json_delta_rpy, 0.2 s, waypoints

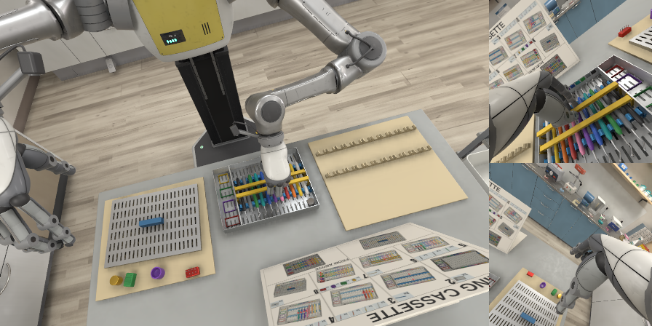R 680 -207 395, 0 0 -100, 100 0 0, 104, tips 9 -10 133, 25 112 135, 7 113 135, -11 113 131. L 593 130 51, 1 -4 -100, -100 1 -1, 6, tips 17 -38 135, 26 -61 135, 7 -60 136, -11 -45 61. Base. Camera 882 85 721, -50 -2 -87, 21 97 -15

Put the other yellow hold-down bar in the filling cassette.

{"right": {"position": {"x": 0.4, "y": -0.6, "z": -0.4}}, "left": {"position": {"x": 0.7, "y": -0.6, "z": -7.9}, "rotation": {"roll": 1.6, "pitch": -0.1, "yaw": 0.0}, "grip": 0.00, "thumb": {"thumb_x": 1.0, "thumb_y": -6.0, "thumb_z": -2.0}, "index": {"index_x": -0.7, "index_y": 1.8, "index_z": -0.8}, "middle": {"middle_x": 0.0, "middle_y": 3.0, "middle_z": -1.0}, "ring": {"ring_x": 0.0, "ring_y": -1.0, "ring_z": 0.0}}}
